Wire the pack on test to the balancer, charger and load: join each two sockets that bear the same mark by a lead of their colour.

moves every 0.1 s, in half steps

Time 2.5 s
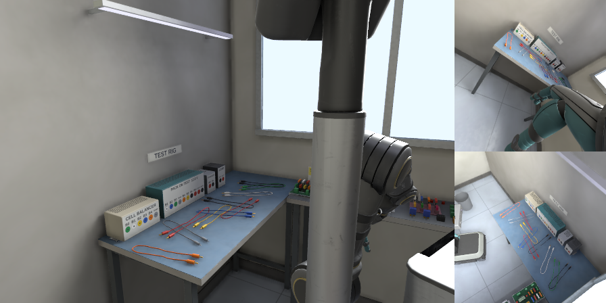C512 R587609444500600500444500583081t513490603i518589604m503590605e560529369

R500500502
R500494502
R500480502e500482500
R500464502e500464500
R498452502e500450500
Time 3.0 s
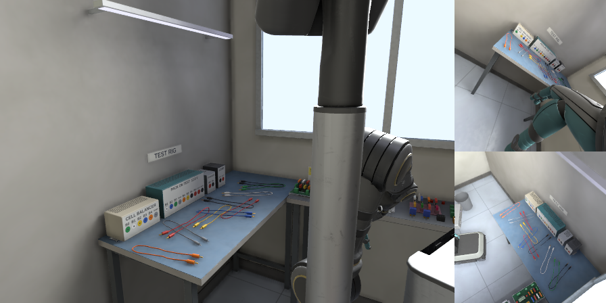C512 R587606444500600500444500583081t513490603i518589604m503590605e560527369

R498456502e500452500
R498470502e500466500
hold
hold
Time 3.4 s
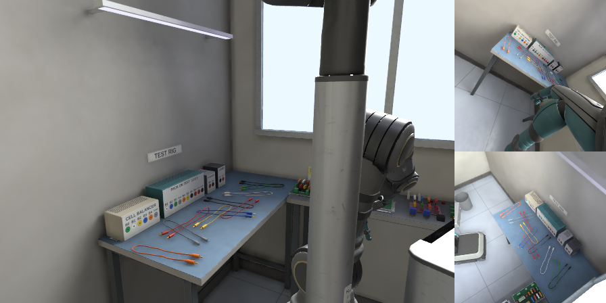C512 R587600444500600500444500583081t513490603i518589604m503590605e560520369

hold
hold
B502497501
B506493503
B511487506
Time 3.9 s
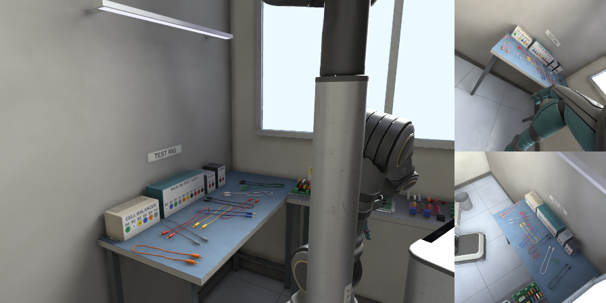C512 R587600445500600500444500583081t513490603i518589604m503590605e561520370

B515482508
B520477511
R502500502 B524473513
B528468515
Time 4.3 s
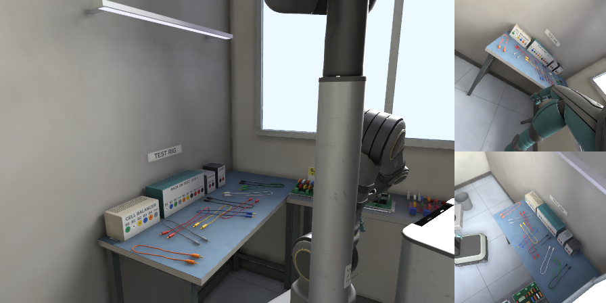C512 R588600457500600500442500581081t513490603i518589604m503590605e563520382

B531464516
B534460518
B538456520
B541453522
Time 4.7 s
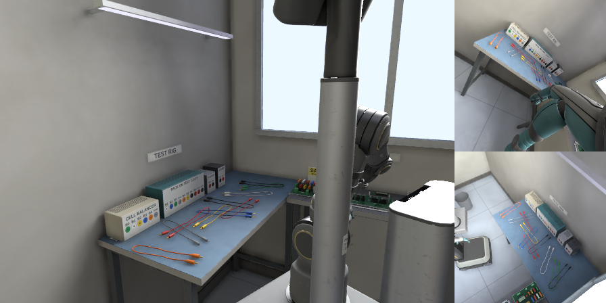C512 R589600479500600500438500578081t513490603i518589604m503590605e568520402

B544450523
B545448525
B547446526
B549444526
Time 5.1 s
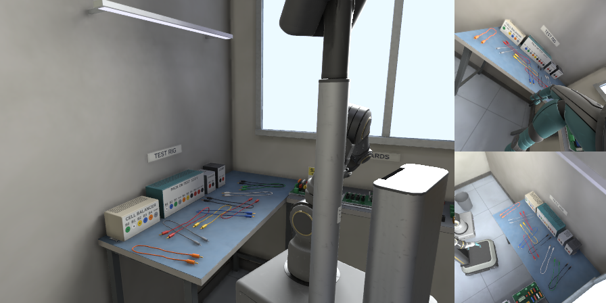C512 R587600509500600500432500574081t513490603i518589604m503590605e572520430

B551442526
B551442527
B552442528
B551442527
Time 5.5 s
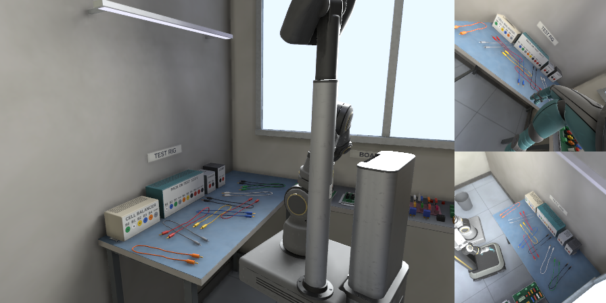C512 R584600538500600500427500569081t513490603i518589604m503590605e574520462

B551442527
B550443526
B549444526
B547446525
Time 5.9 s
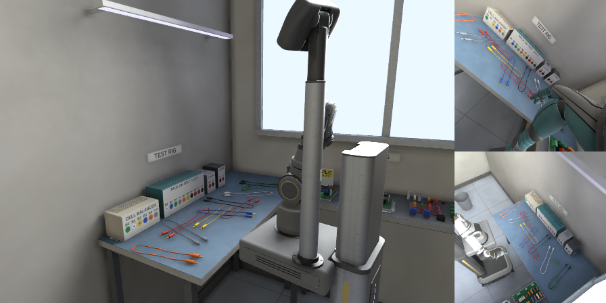C512 R578600574500600500422500562081t513490603i518589604m503590605e574520494

B545449524
B543451523
B540454521
B537457520
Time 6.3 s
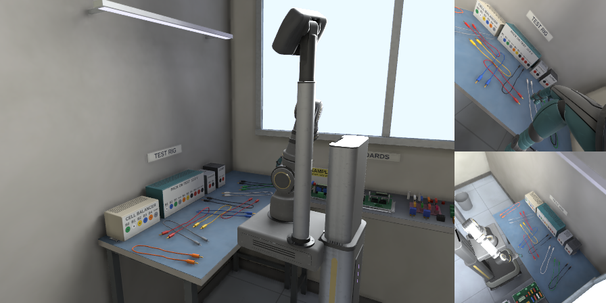C512 R571600598500600500418500558081t513490603i518589604m503590605e572520521

B533462518
B530466516
B526470514
B522474512
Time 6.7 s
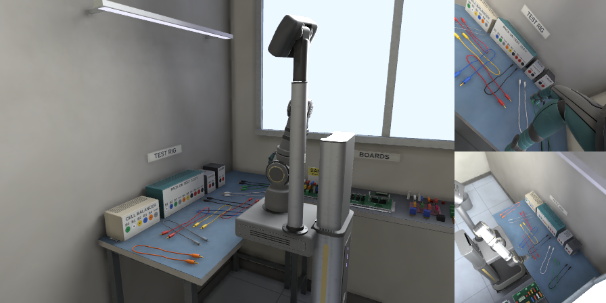C512 R565600619500600500416500554081t513490603i518589604m503590605e570520541

B518479510
B513484507
B509489505
B505494503
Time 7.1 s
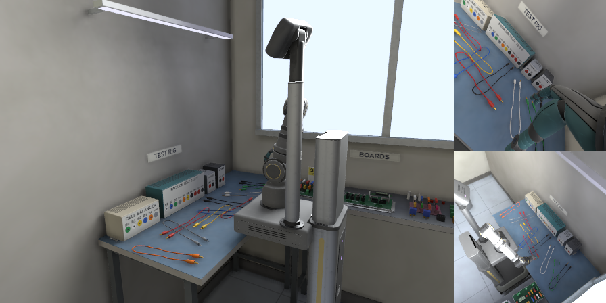C512 R561600630500600500414500551081t513490603i518589604m503590605e568520550

hold
hold
hold
hold
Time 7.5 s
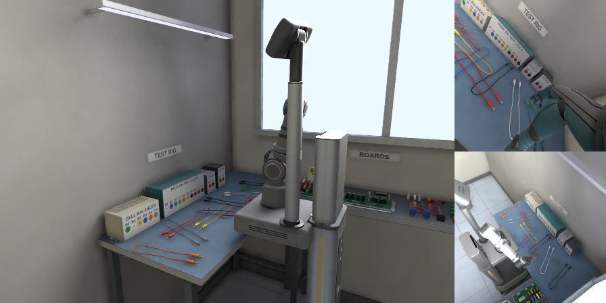C512 R560600630500600500414500551081t513490603i518589604m503590605e568520551

R495500503
R482494509500496500500t500506501i500494501m500494500
R461490513500488500500t500511501i500489501m500488500
R428494507500478500500t500511501i500488501m500488500
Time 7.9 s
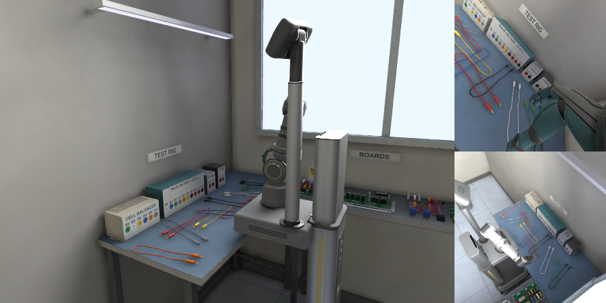C512 R557599631500600500412500548071t513497605i518580606m503582605e568520552

R399502496500470500500t500512500i500489500m500488500
R380510481500466500500t500511500i500489500m500488500
R375514474500464500500t500512500i500489500m500488500
R374518467500464500500t500512500i500489500m500488500
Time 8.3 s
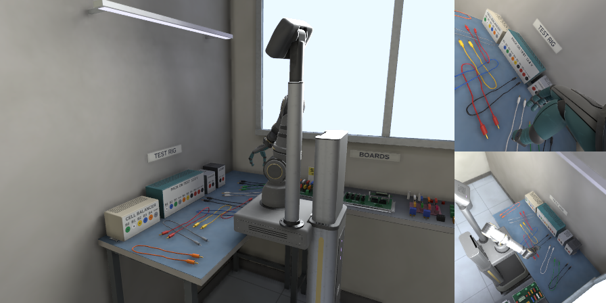C512 R536601628500600500404500529044t513510605i518567606m503567605e566520553

R376520464500466500500t500511500i500488500m500488500
R377522460500466502500t500509500i500494500m500495500
R377522458500466502500t500503500i500495500m500495500
R377522458500466502500t500503500
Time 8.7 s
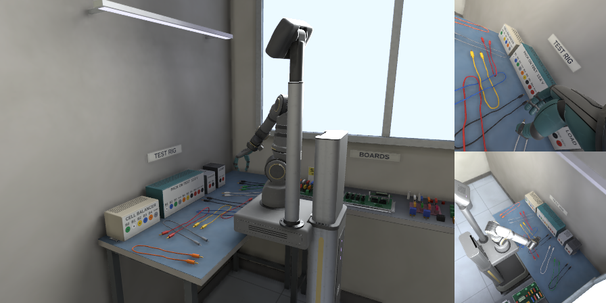C512 R515605621500600500400500508027t513519605i518558606m503559605e561519557

R379522458500466500500t501506498i500493498m500496499
R380524456500466500500t500502500i500499500m500499500
R380524454500466500500i500501500
R380524452500468502500
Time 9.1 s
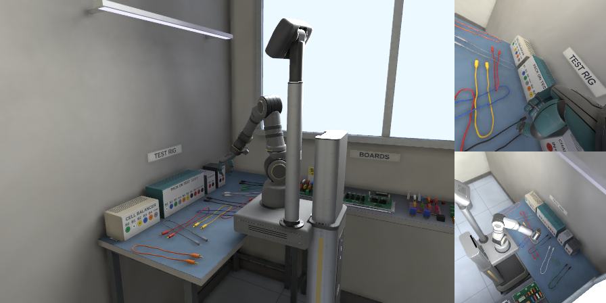C512 R493609613501600500401501487022t513522604i518556605m503557605e543519559

R383526451500468502500
R383526449500466502500
R385526449500466502500
R386524445500464502500
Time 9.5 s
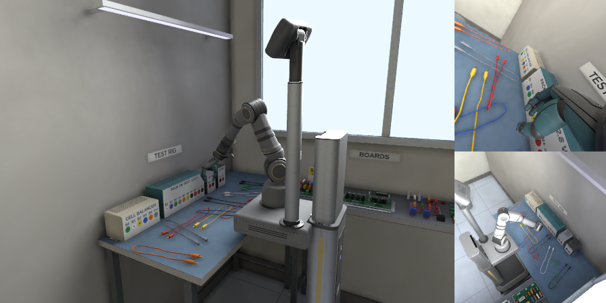C512 R473613604500600500406500467023t513521605i518557605m503557605e527523558

R388524444500464502500
R395524441500464500500
R405522442500468500500e439536489
R428516449500474502500e455530488
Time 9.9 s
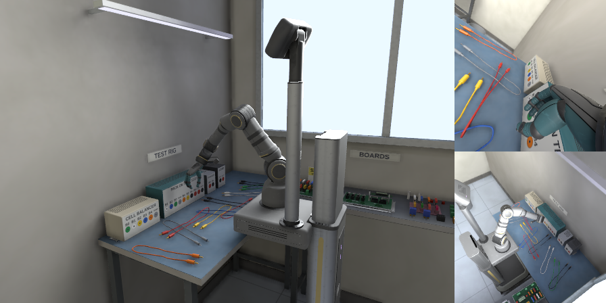C512 R454618594501600500415501448023t513521605i518557605m503557605e515529557

R452510459500480502500
R475506471500486502500
R489502482500490500500
R495500491
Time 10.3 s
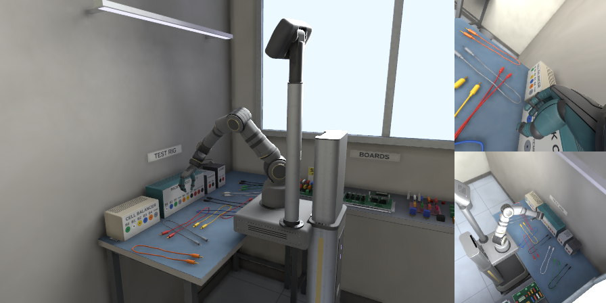C512 R450619589500600500420500440023t513521605i518557605m503557605e511532555

hold
hold
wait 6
B497497500
B487490500
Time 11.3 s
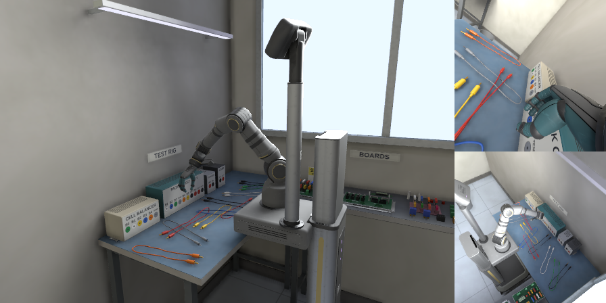C512 R450619588501600500420500440023t513521605i518557605m503557605e512532555

R504498503 B473481501
B462473501
B456468501
B457468500
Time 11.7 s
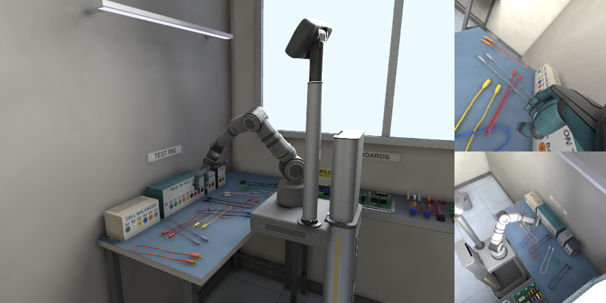C512 R470619590500600500420500440023t513521605i518557605m503557605e528532556

B463473501
B474481501
hold
hold
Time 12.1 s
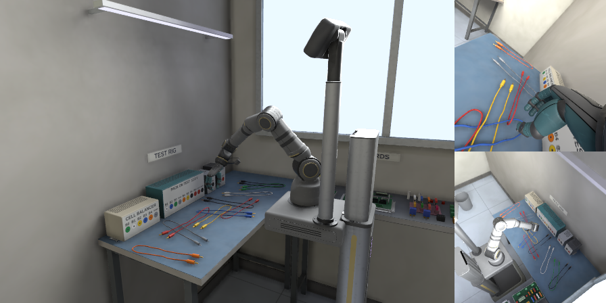C512 R482618591500600500420500440023t513521605i518557605m503557605e542532558

hold
hold
hold
hold
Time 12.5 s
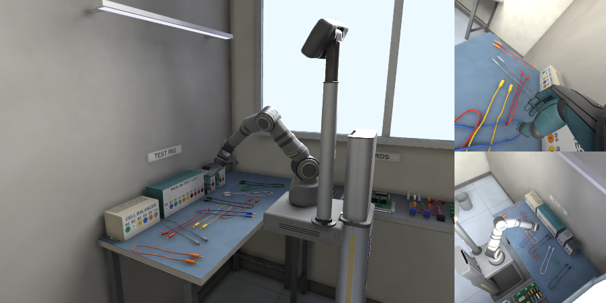C512 R480619591500600500420500440023t513521605i518557605m503557605e542532558

hold
R514492500498490500500
R530486501498480498500
R551492501497468495500
R565506501497460495500
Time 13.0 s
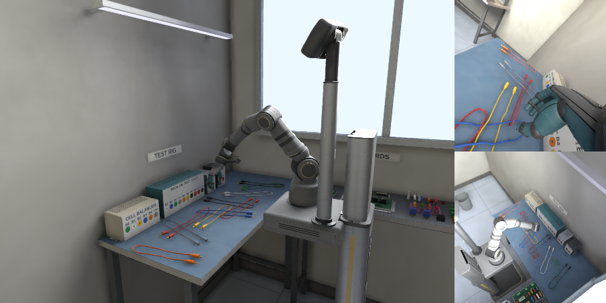C512 R483617591501600499425500434023t513521605i518557605m503557605e543531559

R573522499497456493500
R577532499497454493500
R577542499497454493500
R575548499497454493500
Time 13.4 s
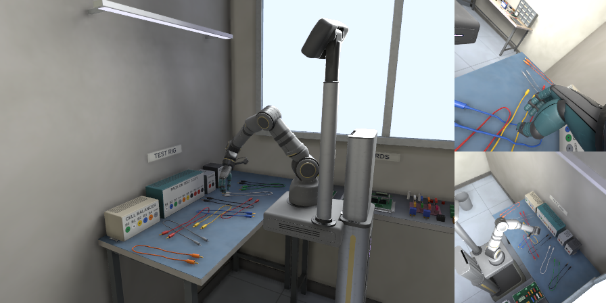C512 R498622591505600499448502415023t513521605i518557605m503557605e543531562

R571558498497454491500e472524511
R565562499499456492500e468530509
R551562501499462494500
R536554500499472496500
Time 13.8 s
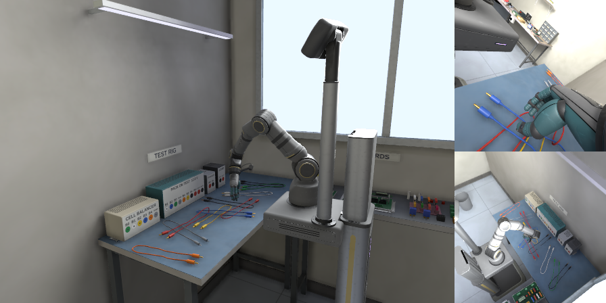C512 R510633590509600500472502404023t513521605i518557605m503557605e538536564

R520540500500482498500
R510526500
R502514500
hold
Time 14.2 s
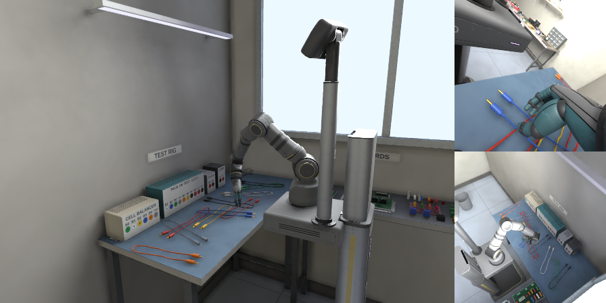C512 R512639590510599501480503402023t513521605i518557605m503557605e535539565

hold
hold
R514510499
R529522495500502500500
